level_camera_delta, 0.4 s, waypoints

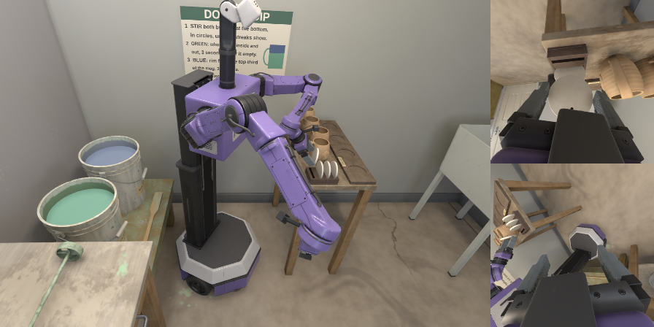R 218 648 515, 13 82 55, -28 57 -78, 94. L 348 717 1044, 63 78 7, 15 -20 97, 86. Base. Camera 1629, 3 60 80, 100 -5 0

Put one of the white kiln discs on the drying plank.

R500500500500500500500 L501461504527525517490 B500500500
